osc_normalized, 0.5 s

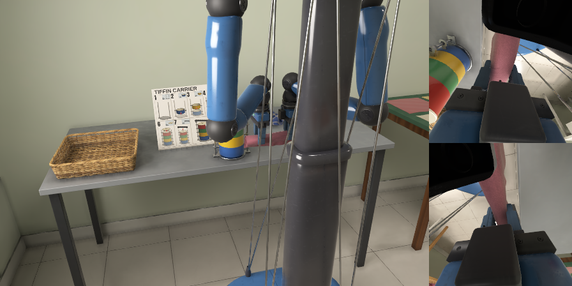R 277 -84 142, 0 0 -100, 100 -2 0, 28. L 277 45 142, 0 0 -100, -100 1 0, 42. Base. Camera -940 461 715, 89 -17 -42, -20 -98 -4

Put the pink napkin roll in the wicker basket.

[0.000, 0.000, 0.000, 0.000, 0.000, 0.000, 0.44, 0.000, 0.000, 0.000, 0.000, 0.000, 0.000, 0.16, 0.000, 0.079, 0.000]
